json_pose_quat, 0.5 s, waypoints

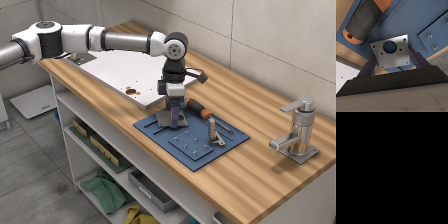R 836 60 27, -11 -5 -99, -19 -98 7, 89. Camera 481 -944 778, 27 78 -57, 94 -35 -4
{"arm": {"position": [0.836, 0.060, 0.027], "rotation": [0.028, 0.993, -0.098, -0.055], "gripper": 0.089}}

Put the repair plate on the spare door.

{"arm": {"position": [0.834, 0.082, 0.062], "rotation": [0.009, 0.977, 0.210, -0.048], "gripper": 0.079}}
